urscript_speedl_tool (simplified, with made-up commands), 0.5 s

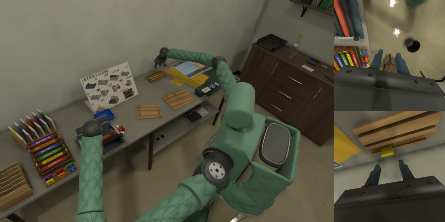R 14 1156 1698, -25 92 30, -78 -1 -62, 51. L -262 947 557, 1 100 -1, 47 -1 -88, 36. Base. Camera 2052, 7 72 69, 100 -9 0

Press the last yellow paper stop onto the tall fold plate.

right: speedl(in_tool([0.010, -0.006, 0.031, 0.00, 0.00, -0.03]), a=5)
right: rq_move(137)
left: speedl(in_tool([0.000, 0.001, 0.000, 0.00, 0.00, 0.00]), a=5)
left: rq_move(171)
set_base([0.000, 0.000, 0.000])
